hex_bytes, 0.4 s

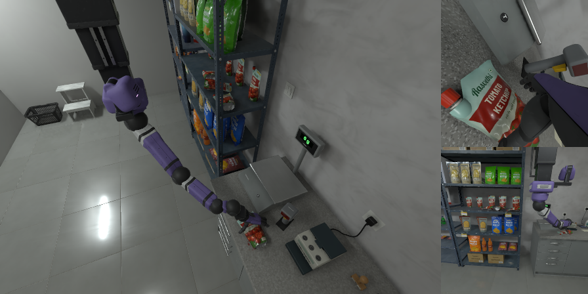R 173 1060 415, 7 93 -36, 93 6 35, 93, tips 15 -28 112, 21 121 107, 4 122 111, -13 123 108, -30 118 85. Base. Camera 1101, 0 71 70, 100 0 0

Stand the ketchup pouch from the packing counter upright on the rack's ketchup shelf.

7FF7FE8FB80080080000080388685A80076786B80176887080174487981176F885800800800
